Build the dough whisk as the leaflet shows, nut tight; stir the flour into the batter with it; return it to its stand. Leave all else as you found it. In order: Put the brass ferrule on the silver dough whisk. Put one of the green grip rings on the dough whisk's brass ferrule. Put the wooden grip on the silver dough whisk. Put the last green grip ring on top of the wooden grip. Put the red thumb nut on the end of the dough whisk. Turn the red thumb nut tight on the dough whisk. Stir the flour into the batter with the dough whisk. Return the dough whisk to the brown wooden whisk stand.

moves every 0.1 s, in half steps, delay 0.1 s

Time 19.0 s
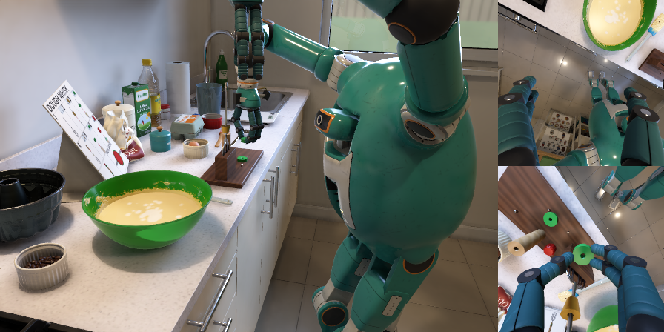C522 R501587539499600500565500424023t500481645i512522646m488520646e515520612 L498522427500600500486500599126t500575645i512426647m488426647e558498398

R492374480i500493498e508452475
R488378479t500508497i500492498e505454468
R475382475m500494498e500456458
R459390471e493462447
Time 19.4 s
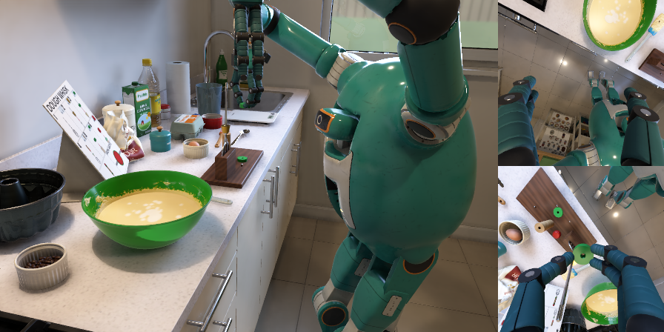C522 R499560535500600500565500424023t500481645i512522646m488520646e517510607 L498522427500600500486500599126t500575645i512426647m488426647e558498398

R437416468e483474437
R419444464e477486431
R427474471e477496442
R447494482e484502461
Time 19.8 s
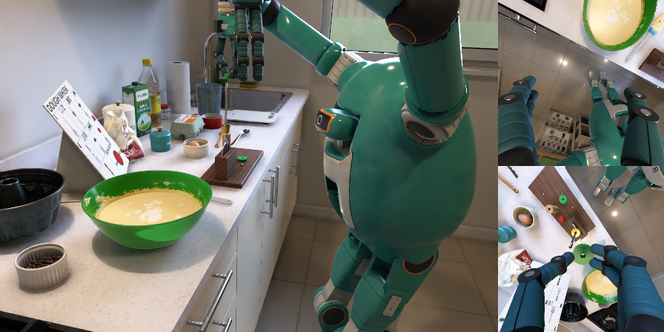C522 R486541528500600500565499424022t500481645i512522646m488520646e514504593 L498522427500600500486500599126t500575645i512426647m488426647e558498398

R473504493e491504482
Rt500505499i500494499m500497500e499498496
R500502500
hold
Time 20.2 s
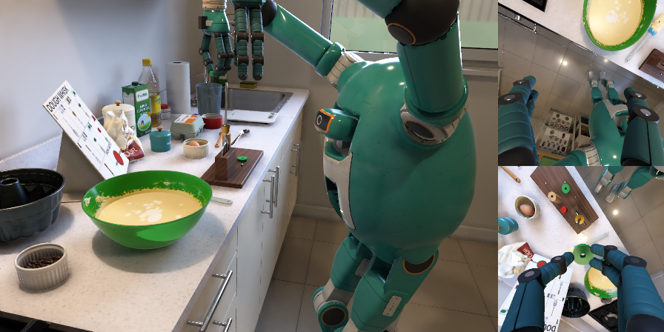C522 R479540525500600500565500424023t500481645i512522646m488520646e512504588 L498522427500600500486500599126t500575645i512426647m488426647e558498398

R501502503t500506498
R513506517
R525510532t500505498i500495498m500498499
R530512537
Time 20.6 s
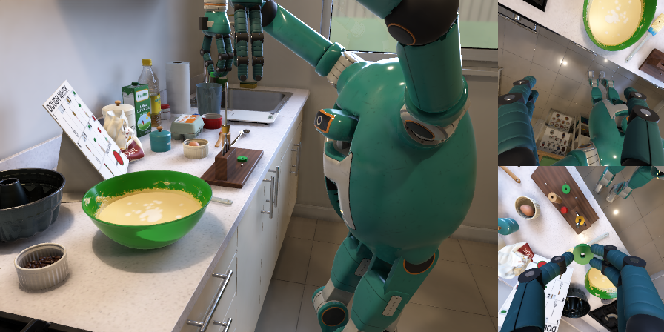C522 R480541527500600500565500424023t500481645i512522647m488520647e512504590 L497522426500600500486500599126t500575645i512426647m488426647e558498397

R528512535t500504499i500496499
R516514520t500505499i500495499
R504518506t500506498m500497499
R500520500501498498500i500494498
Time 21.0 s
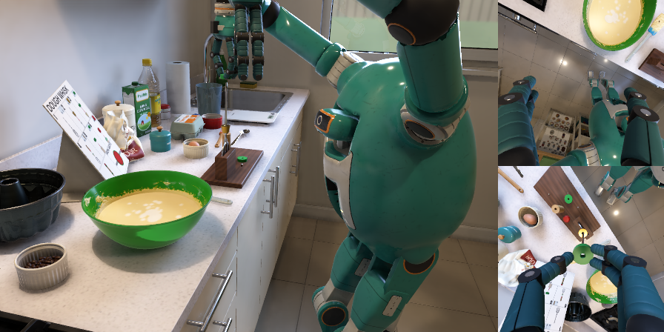C522 R486543534499600500565500424023t500481645i512522646m488520646e515506599 L498522427500600500486500599126t500575645i512426647m488426647e558498397

R500522500
R500530500497500503500
R500540500493500508500
R502546501486500516500e515516543
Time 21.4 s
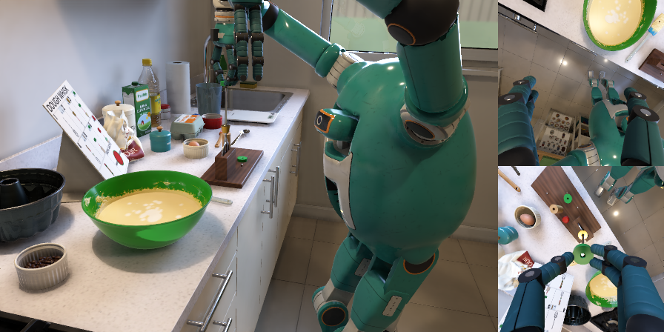C522 R486549533499600499565500424023t500481645i512522646m488520646e514508600 L497522427500600500486500599126t500575645i512426647m488426647e558498397

R502548501479500525500e526518560
R503550503476500528500t500507498i500493498m500496499e533522566
R503550503476500528500t500508497i500492498m500495499
R504558501481500519500t500509497m500494499
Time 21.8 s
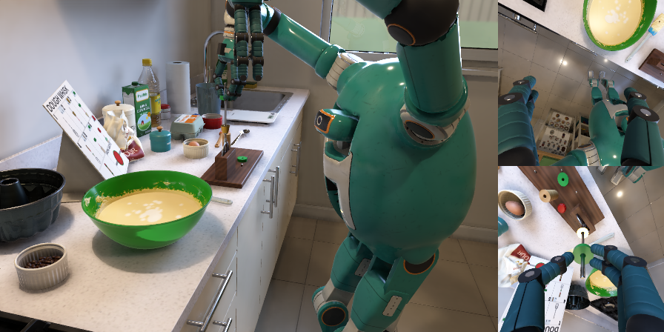C522 R486559533483597486565501424023t500481645i512522646m488520646e519512612 L498522427500600500486500599126t500575645i512426647m488426647e558498397

R503568499488500511500t500506498i500494499m500496499
R499566497t500507498i500493499
R499556497m500495499
R500534500t500508497i500492498m500495498
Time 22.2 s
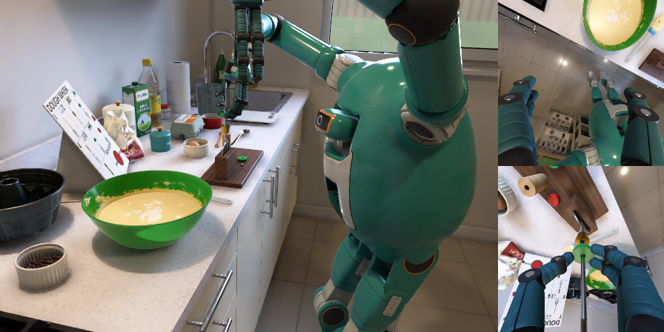C522 R486572533473593476565500424023t500481645i512522646m488520647e521518619 L498522427500600500486500599126t500575645i512426647m488426647e558498397

R500514500
Rt500507497i500493498
Rt500507498m500496499
R498502499500498500500t500505499i500494499m500497500
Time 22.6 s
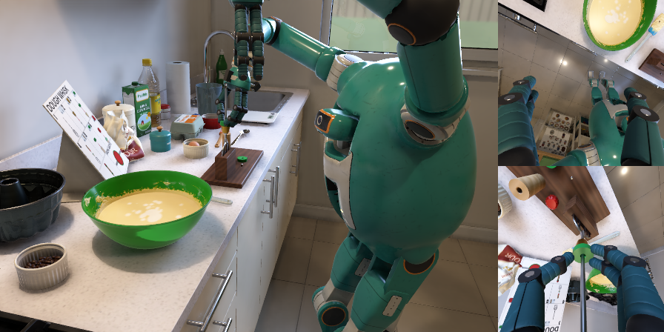C522 R486576533473593476565500424022t500481645i512522646m488519646e521520619 L498522427500600500486500599126t500575645i512426647m488426647e558498397

R498502499502496501500t500502500i500498500m500499500
R500502500502496501500t500499500i500501500m500501500
R500502500t500498500i500502500m500502500
R501502503t500497500i500503500m500504500
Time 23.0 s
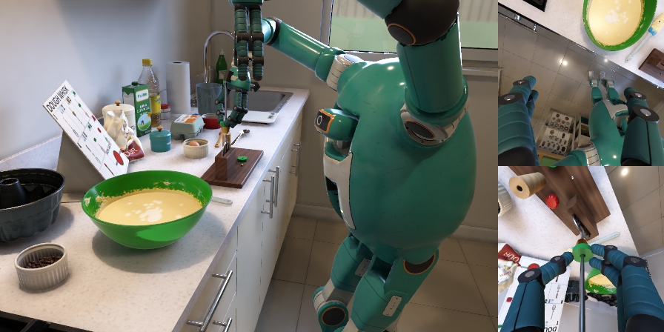C522 R486576533473593476567500425024t500480646i512522646m488520647e521520619 L498522427500600500486500599126t500575645i512426647m488426647e558498397

R516498516500502500500t500496500i500504500m500505500
R530496536501504498500t500487500i500512500m500512500
R527506564507500492500t500487500i500510500m500512500
R509524585517492482500
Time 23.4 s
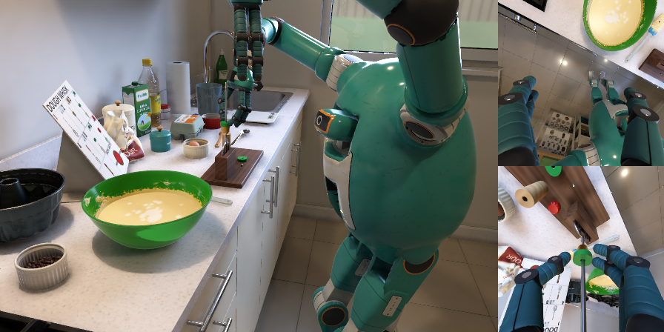C522 R489576537473594477566500425036t500474646i512528647m488526647e524520622 L497522426500600500486500599126t500575645i512426647m488426647e558498397

R483540594526488473500e515510518
R465548590532486469500
R468548563526486473500
R481542536519490481500
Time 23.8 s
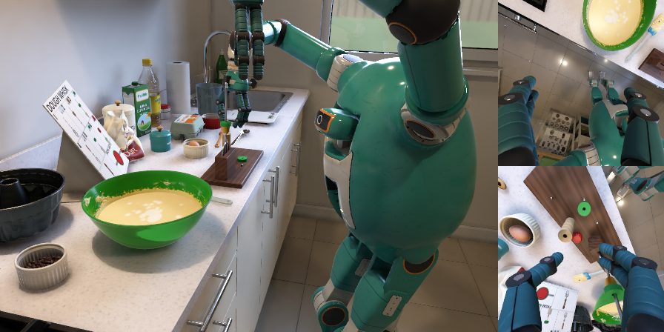C522 R488583556491599492572500430053t500464646i512535646m488535647e528522627 L498522427500600500486500599126t500575645i512426647m488426647e558498398

R492524516
hold
hold
R500500500
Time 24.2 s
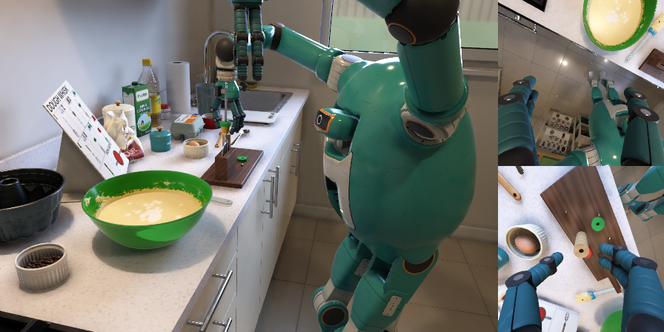C522 R486589561500600500575500434053t500464646i512535646m488535647e524525625 L498522427500600500486500599126t500575645i512426647m488426647e558498398

R498504499t500504500i500496500m500496500
R499522502t500512500i500488500m500488500
R501542503t500512500m500488500
R501558503t500512500i500488500m500487500
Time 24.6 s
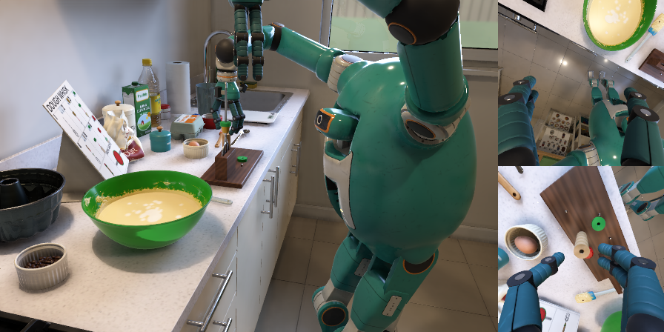C522 R485591561500600500575500433045t500469646i512531647m488531647e524525625 L498522427500600500486500599126t500575645i512426647m488426647e558498398

R500566500t500502500i500499500m500498500
R500560500t500505498i500496499m500496498
R500546500t500504500i500495500m500495500e491512495
R500526500500500500500i500496500m500495500
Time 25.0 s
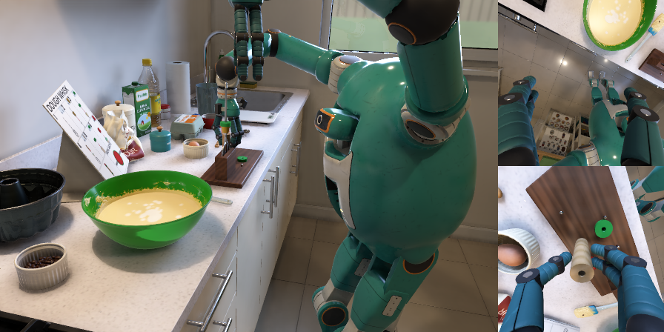C522 R486604562500600500575500433027t500478645i512522646m488522647e522531625 L497522427500600500486500599126t500575645i512426647m488426647e558498398

Ri500496501
Rt500501499i500500499m500500499
Rt500504498i500498499m500498499
Rt500503498i500499499m500499499
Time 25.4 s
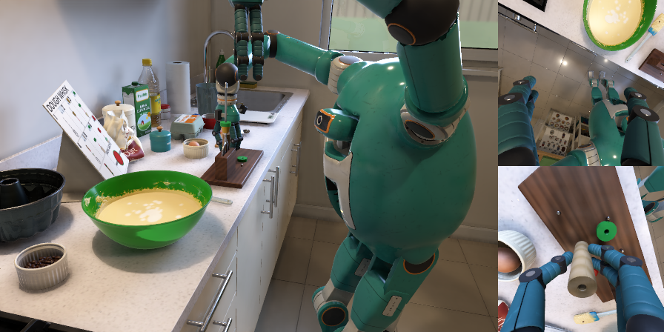C522 R486607562500600500575500433020t500481646i512518647m488518647e522531624 L498522427500600500486500599126t500575645i512426647m488426647e558498397

Rt500504498i500498499m500497499
Rt500504499i500497499m500496499
R500496500t500504499
R498478499t500505499i500496499m500495499
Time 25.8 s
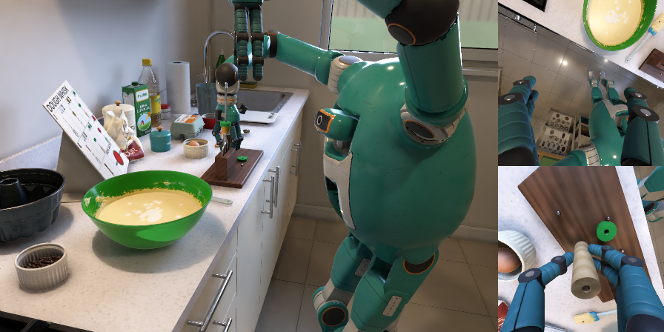C522 R486608562500600500575500433019t500482644i512518646m488518646e522531624 L498522427500600500486500599126t500575645i512426647m488426647e558498397

R499456497t500506498i500495499m500494498
R497434490
R496416482t500507498i500495499m500494498
R492398474m500494498
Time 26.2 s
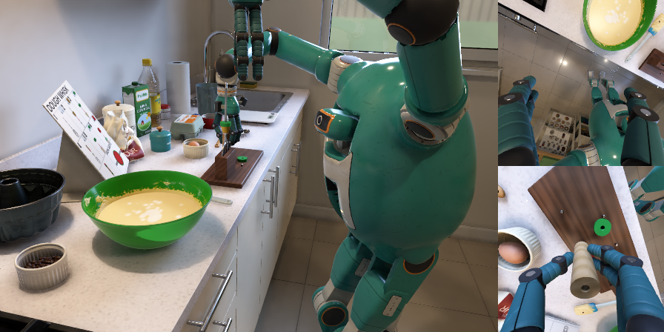C522 R485599561500600500575500433017t500483645i512517646m488517646e523528624 L498522427500600500486500599126t500575645i512426647m488426647e558498397

R491388470e491458471
R490384467t500508497i500494498m500493498e490454467
R490384467e488456462
R491386463e485458457
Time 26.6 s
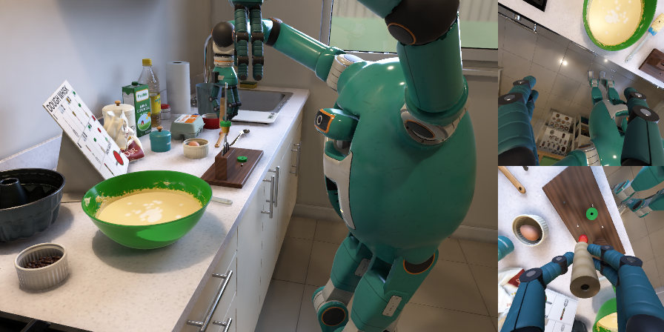C522 R483575554500600500575500433017t500483645i512517646m488517646e521520619 L498522427500600500486500599126t500575645i512426647m488426647e558498398

R491388459e484454448
R491390451t500508497m500492498
R495396441
R497412429
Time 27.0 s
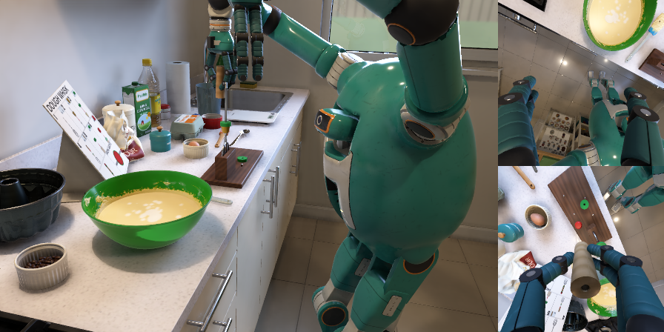C522 R481550546500600500575500434017t500483645i512517646m488517646e518510608 L497522427500600500486500599126t500575645i512426647m488426647e558498398

R498430423e489456420
R501456435e501456435
R503476454t500507498m500493498e502472456
R501492477i500495499e499490478
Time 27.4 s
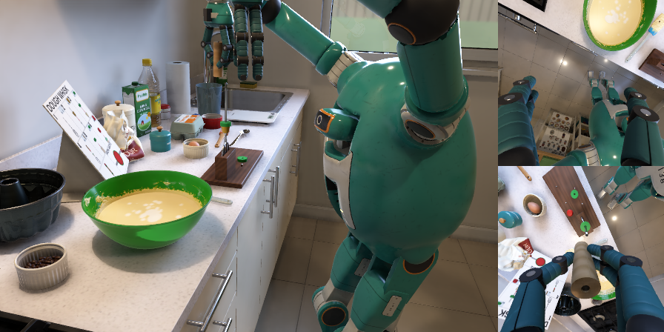C522 R481535530500600500575500434017t500483645i512517646m488517646e515501592 L498522426500600500486500599126t500575645i512426647m488426647e558498398

hold
Rm500494498
R500500500t500506498i500496499
R501502503t500505498i500497499m500495498
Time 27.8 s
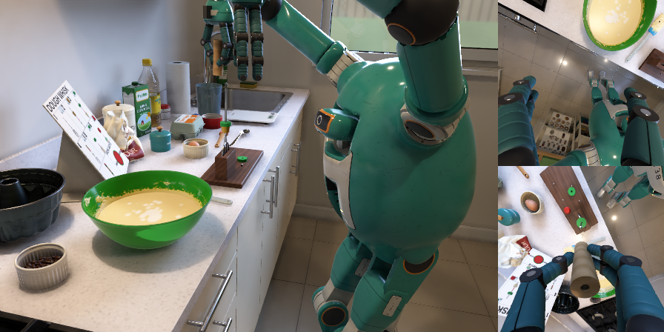C522 R481534527500600500575500434017t500483645i512517646m488517646e515499589 L497522427500600500486500599126t500575645i512426647m488426647e558498398

R509506511
R517510525t500504498m500496498
R524514529
R523514527t500506498m500495498
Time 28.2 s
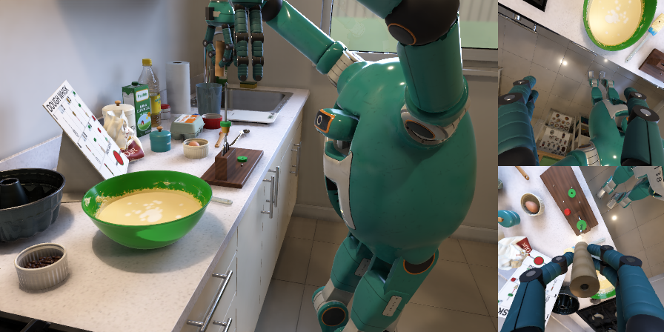C522 R483535530500600500575500434018t500483645i512517646m488517646e516500592 L497522426500600500486500599126t500575645i512426647m488426647e558498397

R513514517t500508497i500495498m500494498
R503518505m500493498
R498520499t500508497
R500522500
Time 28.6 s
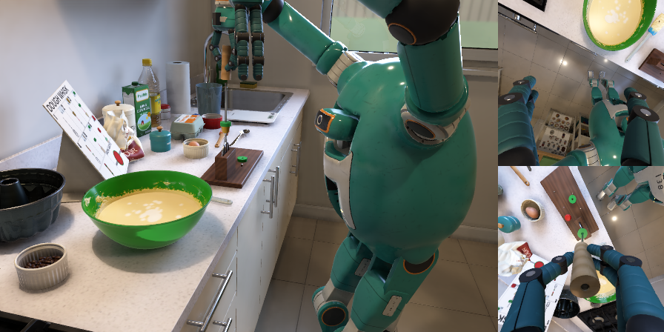C522 R486538534500600500575500434017t500483645i512517646m488517646e517502598 L498522427500600500486500599126t500575645i512426647m488426647e558498398

R500532500
R501544498
R499558497e494516511
R499570497e494518511
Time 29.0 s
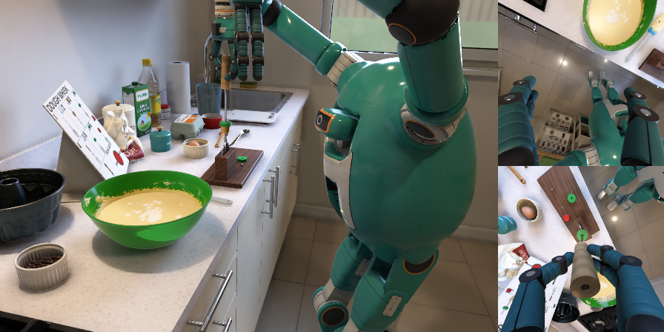C522 R486545534500600500575500434017t500483645i512517646m488517646e516504599 L498522427500600500486500599126t500575645i512426647m488426647e558498398

R501574496
R501570496
R501564498
R501548498
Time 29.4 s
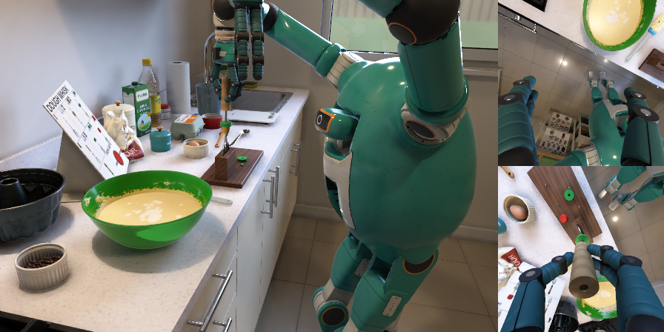C522 R486561533500600500575500434017t500483645i512517646m488517646e514509601 L498522427500600500486500599126t500575645i512426647m488426647e558498398

R500526500
R500508500
hold
hold
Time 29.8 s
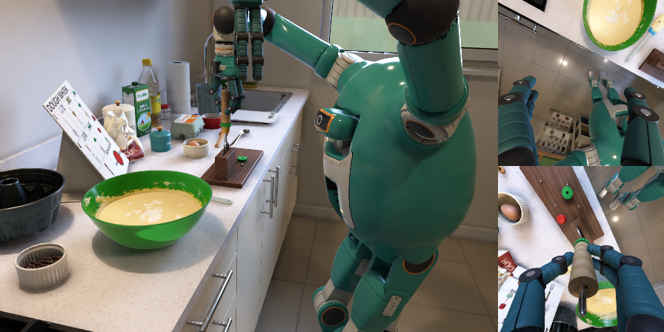C522 R486568533500600500575500433017t500483645i512517646m488517646e513512602 L498522427500600500486500599126t500575645i512426647m488426647e558498398

R500500500500496500500t500506498i500496499m500495498
R500502500500494500500t500502500i500499500m500498500
Rt500499500i500501500m500501500
R501500503t500498500i500502500m500502500
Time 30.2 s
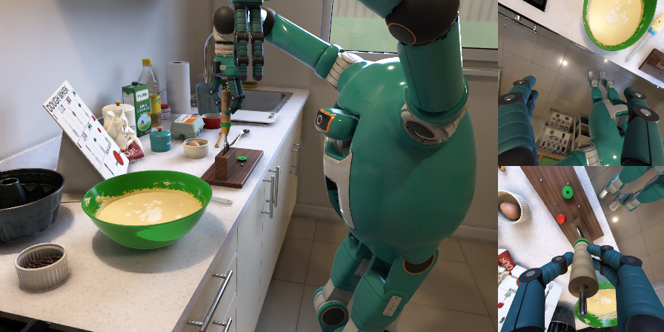C522 R486568533500600500576500435018t500482645i512517646m488517646e513512602 L498522427500600500486500599126t500575645i512426647m488426647e558498398

R512496515500502500500t500497500i500504500m500504500
R526498530500506500500t500496500i500505500m500504500
R536512548500514500500t500492500i500508500m500508500e532498549
R539534560500522500500e538504557
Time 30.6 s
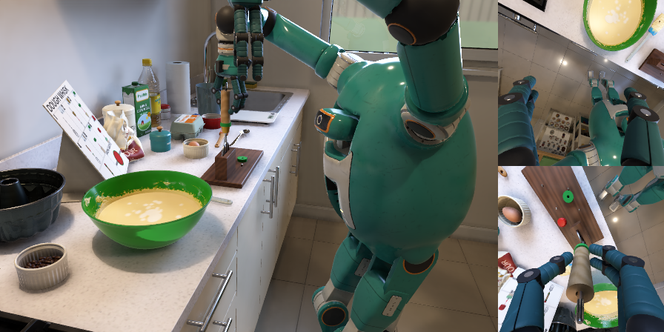C522 R489567536500600500575500434025t500479645i512520646m488521646e515512606 L497522426500600500486500599126t500575645i512426647m488426647e558498398

R530564561500540500500t500495500i500505500e535516558
R521590558500558500500m500502500
R516602554500566500500
R514600551498566499500
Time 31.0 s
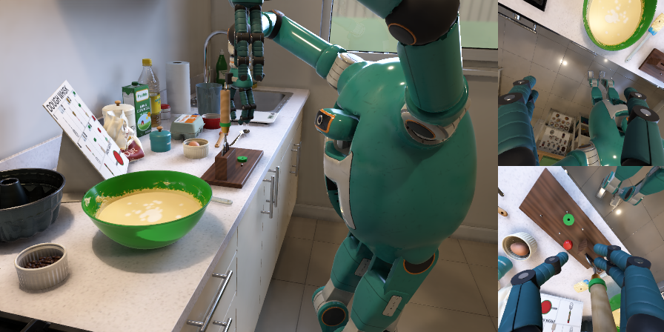C522 R496580549500600500553500415038t500472645i512527646m488527646e522516618 L498522427500600500486500599126t500575645i512426647m488426647e558498398

R514590547498558499500
R511576537500548500500
R506560525500538500500
R504544514500528500500
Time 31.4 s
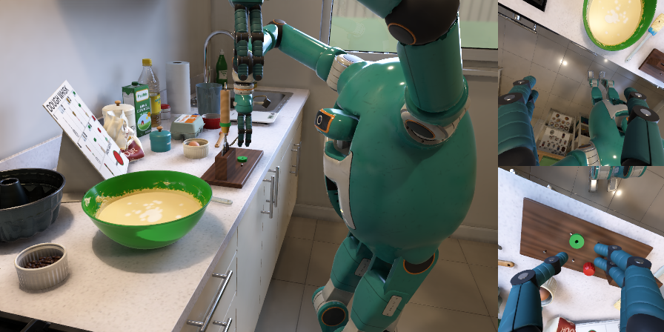C522 R499600558500600500511500401039t500472645i512527646m488527646e526523625 L498522427500600500486500599126t500575645i512426647m488426647e558498398

R502524507500514500500
hold
hold
hold
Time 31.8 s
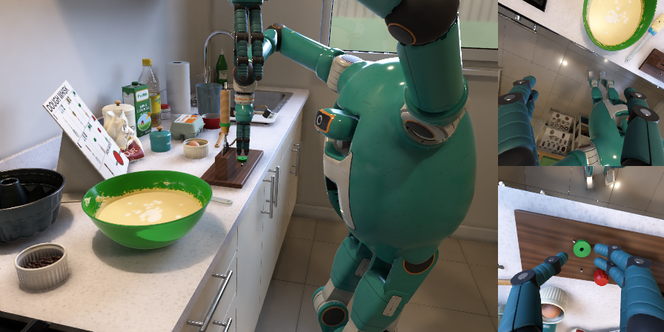C522 R499606560500600500498500400039t500472645i512527646m488527646e526526626 L498522427500600500486500599126t500575645i512426647m488426647e558498398

R498516499e495500496
R497532501e491506495
R497536501
R499532502
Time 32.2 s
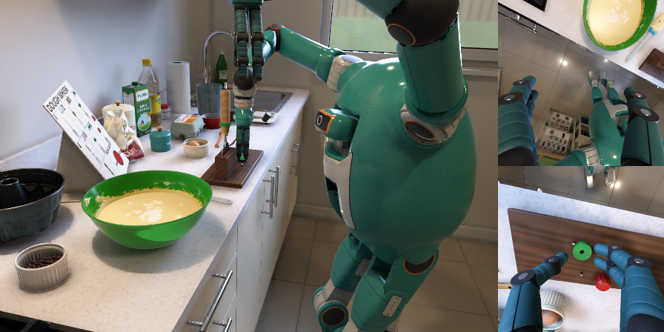C522 R499611561500600500499500400039t500472645i512527646m488527646e525526626 L497522427500600500486500599126t500575645i512426647m488426647e558498397

R500518500
R500506500
hold
Ri500501501
Rt500503501i500497501m500497501
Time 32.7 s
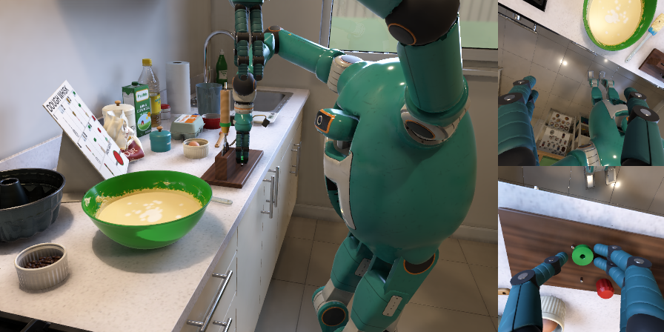C522 R499614561500600500499500400038t500472645i512527646m488527646e524528625 L498522427500600500486500599126t500575645i512426647m488426647e558498397

Rt500504500i500496500m500496500
Rt500505500i500496500m500495500
Rt500506500i500495500m500495500
Ri500496500m500495500
Rt500505500i500496500
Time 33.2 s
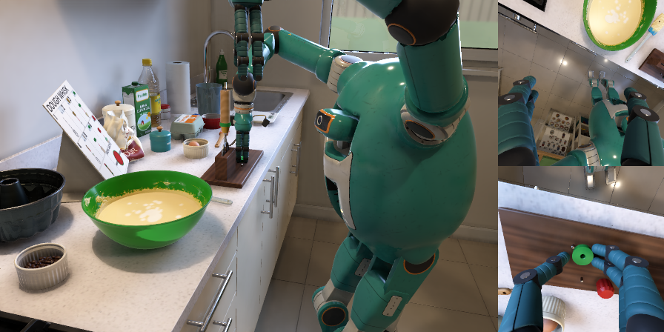C522 R499614561500600500499500400031t500475646i512524646m488523646e524528625 L498522427500600500486500599126t500575645i512426647m488426647e558498397

Rt500504499i500499500
R501504498t500508498i500496499m500496499
Rt500511496i500494498m500493498
Ri500494498m500493498
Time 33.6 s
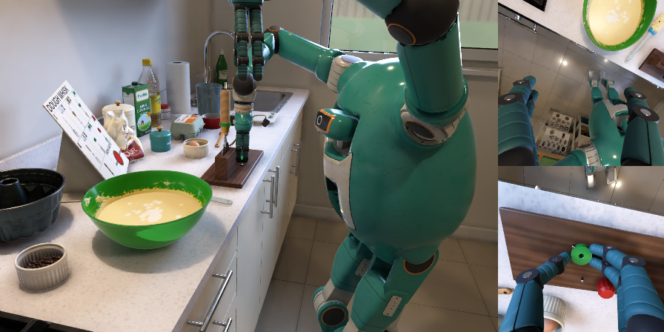C522 R499614561500600500499500400025t500478646i512520646m488520646e524528625 L498522427500600500486500599126t500575645i512426647m488426647e558498397

Rt500510497i500493498m500492498
hold
R500500500
R500480500
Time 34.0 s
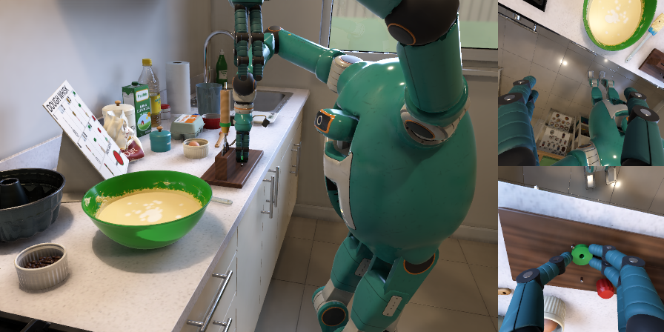C522 R499614561500600500499500400023t500479645i512519646m488519646e524528625 L498522427500600500486500599126t500575645i512426647m488426647e558498397

R498454499
R491424495500498500500t500507498i500495499m500493498
R486404491500496500500t500506498i500496499m500494498
R480388489500492500500e511460491
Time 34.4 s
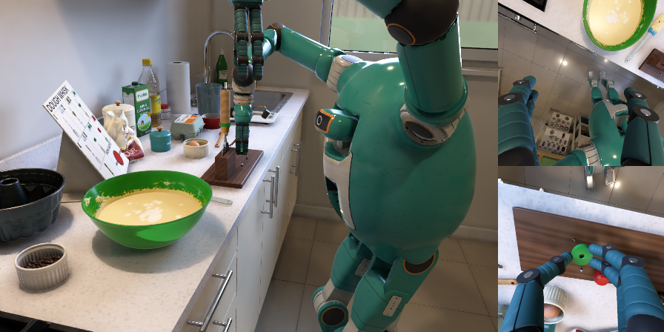C522 R498604560500600500499500400023t500479645i512519646m488520646e526525626 L498522427500600500486500599126t500575645i512426647m488426647e558498397

R475380487501488498500t500508498i500495499m500493498e507456485
R473376487501486498500t500509497i500494498e501458479
R474376485502486501500m500492497e496462475
R472376482502488501500e489464469
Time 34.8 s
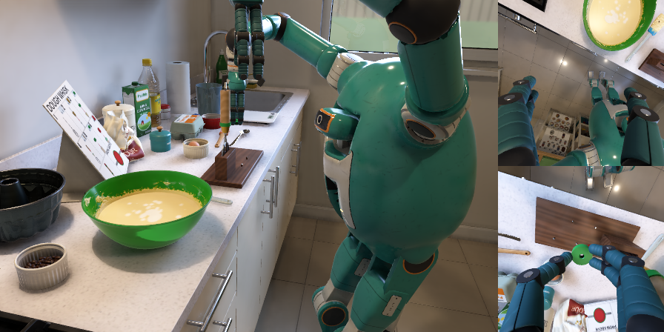C522 R493578558500600499507499400023t500479645i512519646m488519646e528516623 L498522427500600500486500599126t500575645i512426647m488426647e558498398

R470376477500488500500e484464461
R467386461501486498500e474458440
R464396444500486500500
R463422422502488501500
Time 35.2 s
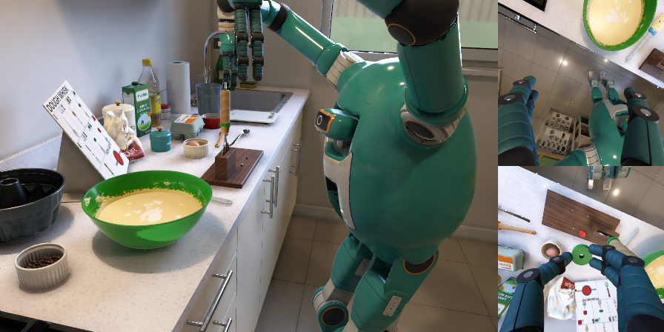C522 R486552552500600499518499402023t500479645i512519646m488519646e524507614 L498522427500600500486500599126t500575645i512426647m488426647e558498398

R463454409502490501500
R470480420500492500500
R481496445500494500500
R492502474
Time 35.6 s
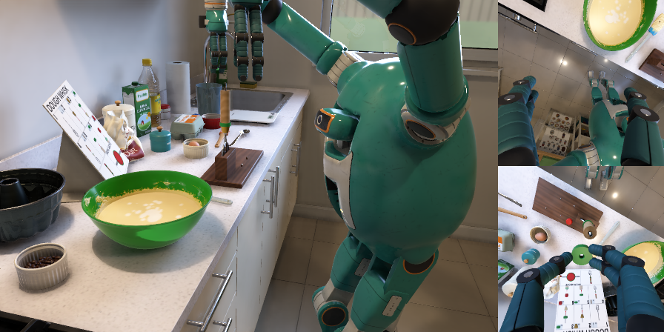C522 R478540535501600500526500403023t500479645i512519646m488519646e516502596 L497522426500600500486500599126t500575645i512426647m488426647e558498398

R498502493
R500502500499500502500
hold
hold
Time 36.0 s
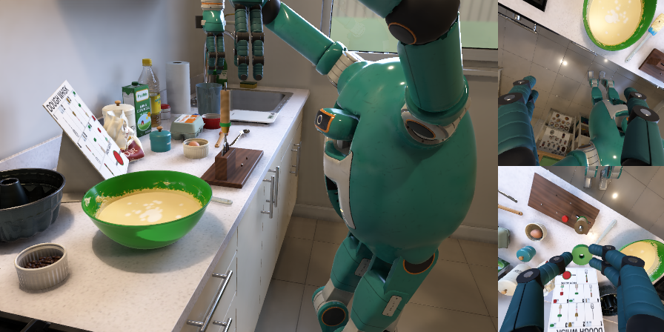C522 R477540531500600500527500404023t500479645i512519646m488519646e514502592 L498522427500600500486500599126t500575645i512426647m488426647e558498398

R515506505
R533510509e513498525
R539512511e516494527
R535512510
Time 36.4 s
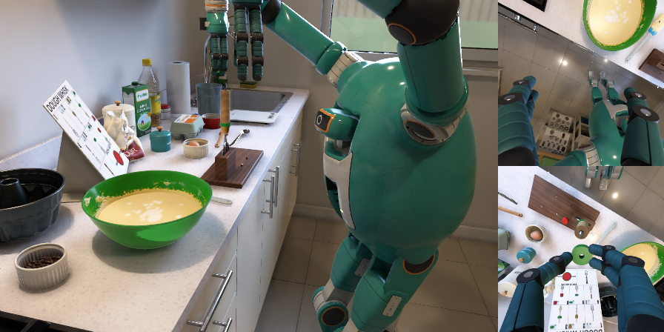C522 R481541532500600500527500404023t500479645i512519646m488519646e516502595 L497522427500600500486500599126t500575645i512426647m488426647e558498398

R520514505
R506518500
R500520500
R499520502
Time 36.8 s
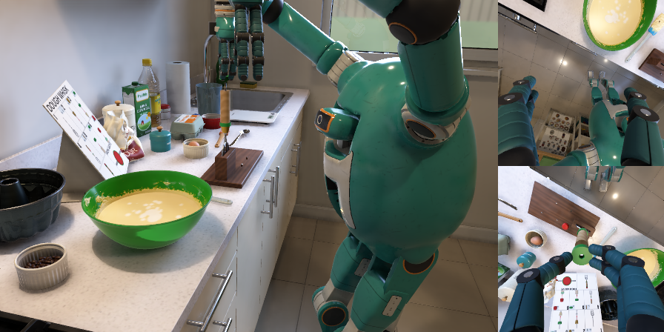C522 R486544533500600500527500404023t500479645i512519646m488519646e517502599 L498522427500600500486500599126t500575645i512426647m488426647e558498398

R500520500
R500518500
R498518499
R498518499
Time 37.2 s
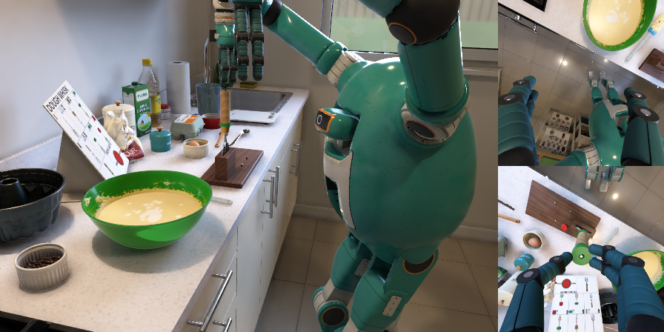C522 R486549533500600500527500404023t500479645i512519646m488519646e517504600 L498522427500600500486500599126t500575645i512426647m488426647e558498398

R501512498
hold
hold
R500500500500496500500t500507498i500496499m500494498
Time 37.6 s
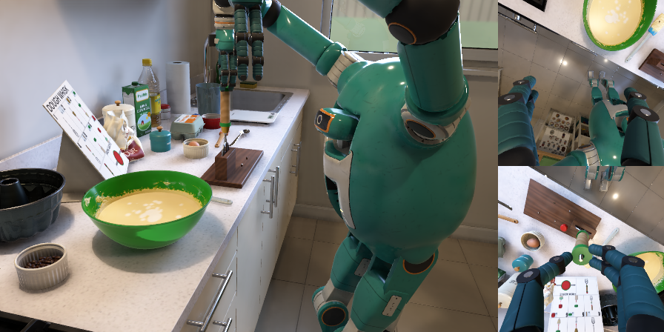C522 R486551533500600500527500404023t500479645i512519646m488519646e516505600 L498522427500600500486500599126t500575645i512426647m488426647e558498398

R500502500500494500500t500502500i500499500m500498500
Rt500499500i500501500m500501500
R504500501t500498500i500502500m500502500
R523498508500502500500t500497500i500503500m500503500
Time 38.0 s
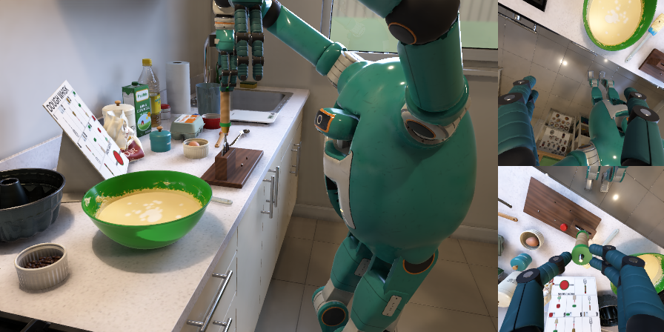C522 R486551533500600500529500404026t500477646i512520646m488520646e516505600 L498522427500600500486500599126t500575645i512426647m488426647e558498398

R544500515500504500500t500496500i500504500m500504500
R556516527500500500500t500492500i500509500m500510500e526498541
R555540538500488500500e527510551
R521576543501462498500i500506500m500506500e514532551
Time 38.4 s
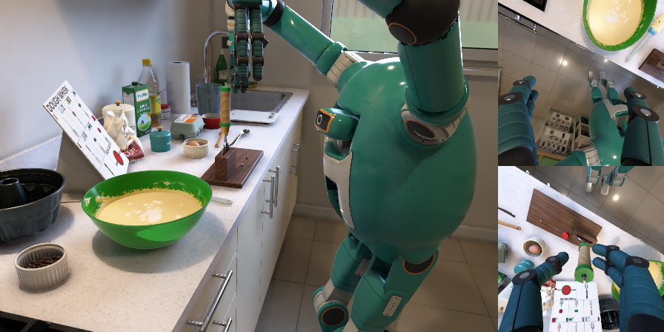C522 R495554538499600500530500404039t500471646i512526646m488527646e520505606 L498522427500600500486500599126t500575645i512426647m488426647e558498398

R482602547501436498500
R461614546501424498500
R454616542500424500500
R454614537500424500500
